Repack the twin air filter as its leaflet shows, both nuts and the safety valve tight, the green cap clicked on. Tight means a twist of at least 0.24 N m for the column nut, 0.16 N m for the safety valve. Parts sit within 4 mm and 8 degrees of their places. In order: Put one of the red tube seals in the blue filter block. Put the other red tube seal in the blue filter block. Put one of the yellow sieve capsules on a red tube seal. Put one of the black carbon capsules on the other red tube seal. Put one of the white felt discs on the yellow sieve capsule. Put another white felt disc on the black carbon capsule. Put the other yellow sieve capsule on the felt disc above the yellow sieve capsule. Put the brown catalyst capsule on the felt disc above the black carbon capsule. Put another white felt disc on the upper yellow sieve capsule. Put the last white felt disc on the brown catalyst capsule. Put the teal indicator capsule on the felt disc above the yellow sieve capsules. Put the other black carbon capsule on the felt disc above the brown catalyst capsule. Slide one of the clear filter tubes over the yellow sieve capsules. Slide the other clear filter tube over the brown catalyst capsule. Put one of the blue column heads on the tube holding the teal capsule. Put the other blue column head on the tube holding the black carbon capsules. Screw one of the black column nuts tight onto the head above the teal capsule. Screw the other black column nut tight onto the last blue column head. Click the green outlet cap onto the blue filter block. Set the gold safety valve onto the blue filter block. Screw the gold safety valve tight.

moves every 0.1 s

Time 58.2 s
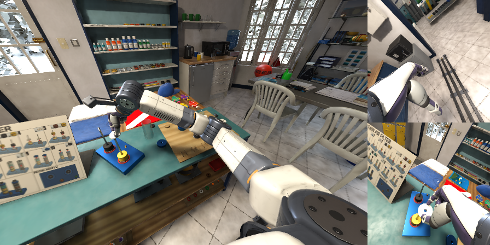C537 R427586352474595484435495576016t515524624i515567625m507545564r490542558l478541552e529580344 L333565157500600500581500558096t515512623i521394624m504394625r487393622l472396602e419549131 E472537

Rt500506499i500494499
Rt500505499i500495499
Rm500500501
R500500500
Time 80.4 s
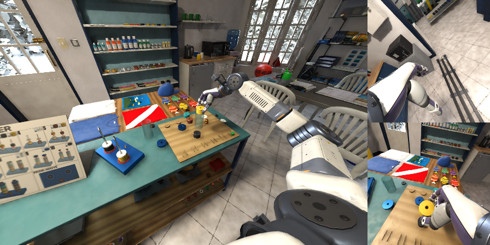C537 R522585398457589482462501593025t515520624i515574625m506545563r490543556l478542551e604572326 L333565157500600500581500558096t515512623i521394624m504394625r487393622l472396602e419549131 E472537

R451486477
R449493476499500500500
R449497476e478505515
R448498476e475505516
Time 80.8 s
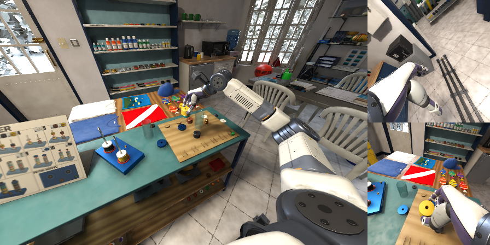C537 R503582390457588481462502593025t515520624i515574625m506545563r490543556l478542551e595574332 L333565157500600500581500558096t515512623i521394624m504394625r487393622l472396602e419549131 E472537

R449500476e471505517
R448501475e467506517
R449501476e465506516
R449500476499500500500e462504516
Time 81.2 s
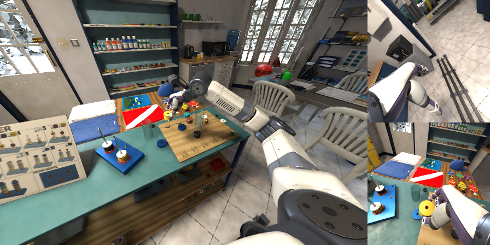C537 R480583378458588480462502593025t515520624i515574625m506545563r490543556l478542551e582577339 L333565157500600500581500558096t515512623i521394624m504394625r487393622l472396602e419549131 E472537

R449500476
R449500476
R449501476
R449501476500500499500
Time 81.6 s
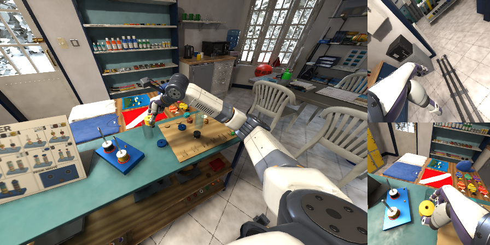C537 R459583369458588480462503593025t515520624i515574625m506545563r490543556l478542551e565578344 L333565157500600500581500558096t515512623i521394624m504394625r487393622l472396602e419549131 E472537

R449501475
R448501475e452498504
R449502476e454495502
R449503476
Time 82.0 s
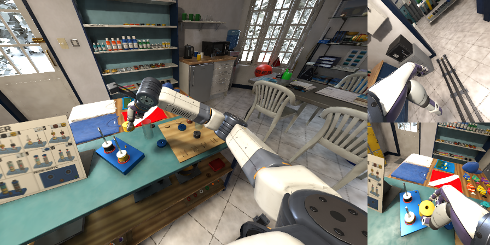C537 R440583360459589480462504593025t515520624i515574625m506545563r490543556l478542551e545577346 L333565157500600500581500558096t515512623i521394624m504394625r487393622l472396602e419549131 E472537

R455504479
R465504483
R479503490
R491501495
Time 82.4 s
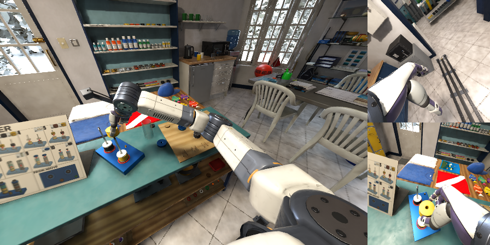C537 R425585352459589480462504593025t515520624i515574625m506545563r490543556l478542551e531576345 L333565157500600500581500558096t515512623i521394624m504394625r487393622l472396602e419549131 E472537

hold
hold
hold
R500505499
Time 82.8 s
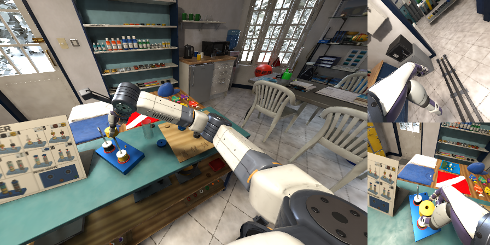C537 R425585352459589480462504593025t515520624i515574625m506545563r490543556l478542551e530577345 L333565157500600500581500558096t515512623i521394624m504394625r487393622l472396602e419549131 E472537

R501509498
R501513498499500500500
R501516499
R500525500
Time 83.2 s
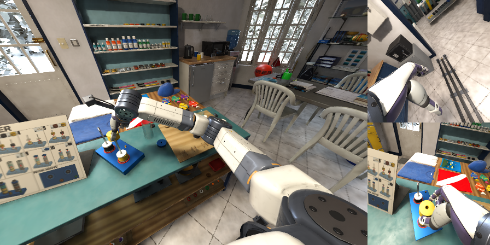C537 R425591352459589479462504593025t515520624i515574625m506545563r490543556l478542551e531580344 L333565157500600500581500558096t515512623i521394624m504394625r487393622l472396602e419549131 E472537

R500534500
R500539500e508518496
R500539500e508518495
R500536500e507516495
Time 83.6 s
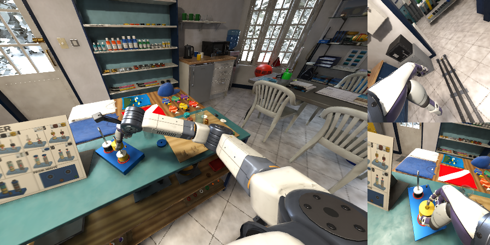C537 R425607352459589479462504592025t515520624i515574625m506545563r490543556l478542551e534587342 L333565157500600500581500558096t515512623i521394624m504394625r487393622l472396602e419550131 E472537

R501531499
R501522500
R500514500
R500507500
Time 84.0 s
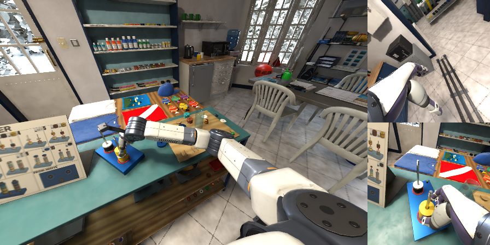C537 R425615352459589479462504593025t515520624i515574626m506545563r490543556l478542551e536592341 L333565157500600500581500558096t515512623i521394624m504394625r487393622l472396602e419550131 E472537

hold
hold
Rt500507499i501493499
Rt500499500i500499500
Rt500498500i500502500
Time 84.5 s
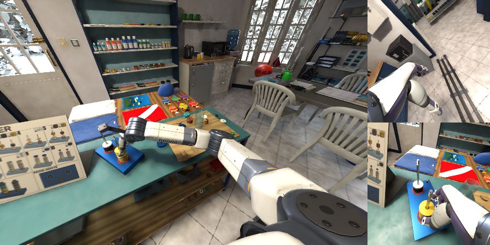C537 R425615352459589479462504593026t515519624i515575626m506545563r490543556l478542551e536592341 L333565157500600500581500558096t515512623i521394624m504394625r487393622l472396602e419550131 E472537

Rt500496500i500504500
Rt500492500i500508500m500499503r500499502l500499501
Rm500500506r501497503l501498505
Rt500496500i500503500m500500506r500498506l500499503
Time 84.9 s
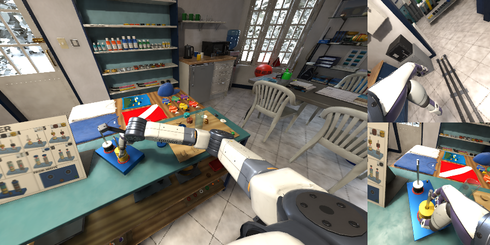C537 R425615352459589479462504593036t515512624i515583626m506544566r490541558l478541553e536592341 L333565157500600500581500558096t515512623i521394624m504394625r487393622l472396602e419550131 E472537

Rm500500506r500499504l501498503
R500495500m500499505l501498503
R500486500r500500502
R499475500m500500502r500500502
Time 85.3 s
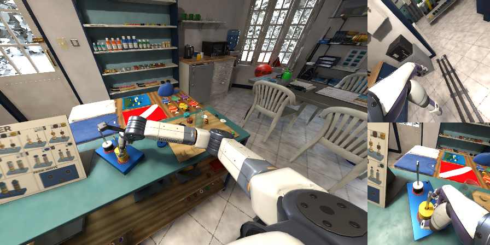C537 R425613352458589479462504593037t515510624i515583626m506543573r490540562l479538557e535591341 L333565157500600500581500558096t515512623i521394624m504394625r487393622l472396602e419549131 E472537

R500467500r500500502l500500502
R500459500m500500501r500500502
R500451500r500500502l500501501e492472508
R500451500l500501501
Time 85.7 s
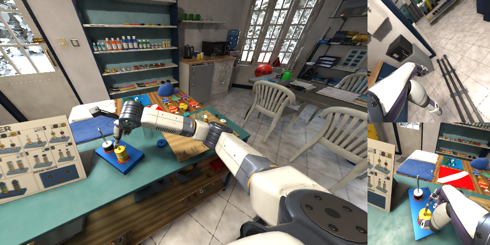C537 R425597352458589479462504593037t515510624i515583626m506543574r490540565l478538559e533583343 L333565157500600500581500558096t515512623i521394624m504394625r487393622l472396602e419549131 E472537

R500461500
R500476499
R500490500
hold
